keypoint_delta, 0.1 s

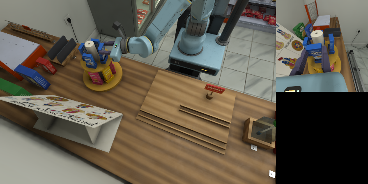R -185 514 531, -96 15 25, 24 -8 97, 38. Base. Camera 1604, -6 87 48, 100 7 0

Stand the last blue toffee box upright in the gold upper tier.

R501505499501498508496499491 B500500500
